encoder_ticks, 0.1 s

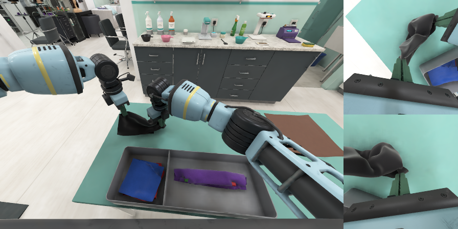R joints 97 -5 -77 55 -114 91 21, 571 48 878, 4 0 -100, 60 -80 2, 2. L joints 128 35 -112 88 102 -75 -1, 564 211 965, 4 -1 -100, -77 -64 -2, 2. Torso joints 436. Base. Head 0 46. Camera 178 0 1348, 70 0 -72, 0 -100 0
3153,1995,1177,2674,756,3082,2282,2,3508,2451,771,3052,3203,1193,2035,2,436,0,0,2048,2048,2570

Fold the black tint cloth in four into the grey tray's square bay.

3179,2021,1190,2717,766,3112,2311,3,3514,2440,785,3034,3209,1179,2001,3,436,0,0,2048,2047,2570
